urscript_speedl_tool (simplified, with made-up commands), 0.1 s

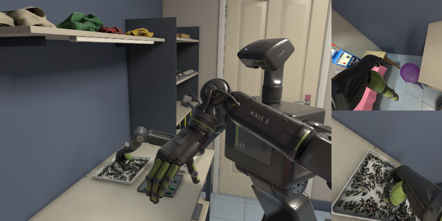R -230 622 1249, 1 100 -1, -90 1 45, 4, tips 18 34 106, 18 61 108, 7 44 74, -10 40 66, -21 39 59. L 16 301 512, 0 100 0, 88 0 48, 96, tips 15 12 123, 21 -106 124, 4 -106 125, -13 -107 122, -28 -104 102. Base. Camera 662, 0 24 97, 100 1 0

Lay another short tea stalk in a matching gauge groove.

right: speedl(in_tool([0.041, 0.046, 0.048, 0.00, 0.00, 0.00]), a=5)
right: rq_move(244)
right: set_thumb([0.000, 0.000, 0.000])
right: set_index([0.000, 0.000, 0.000])
right: set_middle([0.000, 0.000, 0.000])
right: set_ring([0.000, 0.000, 0.000])
right: set_little([0.000, 0.000, 0.000])
left: speedl(in_tool([0.000, 0.000, 0.000, 0.00, 0.00, 0.00]), a=5)
left: rq_move(0)
left: set_thumb([0.000, 0.000, 0.000])
left: set_index([0.000, 0.000, 0.000])
left: set_middle([0.000, 0.000, 0.000])
left: set_ring([0.000, 0.000, 0.000])
left: set_little([0.000, 0.000, 0.000])
set_base([0.000, 0.000, 0.00])
